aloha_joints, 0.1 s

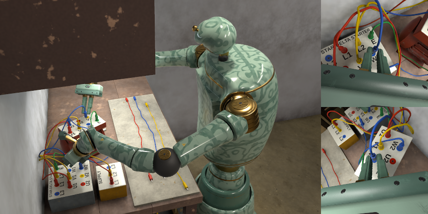R joints 83 29 -62 69 119 -84 -15, 646 -104 210, 20 63 -75, 95 -31 0, 12. L joints 83 27 -76 67 87 -59 22, 712 125 136, 53 -37 -77, -55 -83 2, 12. Torso joints 298. Base. Camera 474 1096 1020, -11 -82 -56, -99 13 0
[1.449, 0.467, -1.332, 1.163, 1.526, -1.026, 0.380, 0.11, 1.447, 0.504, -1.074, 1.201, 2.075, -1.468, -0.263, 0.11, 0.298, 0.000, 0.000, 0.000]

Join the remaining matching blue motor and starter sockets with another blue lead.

[1.430, 0.469, -1.330, 1.166, 1.517, -1.007, 0.374, 0.00, 1.427, 0.510, -1.075, 1.213, 2.059, -1.453, -0.270, 0.00, 0.298, 0.000, 0.000, 0.000]
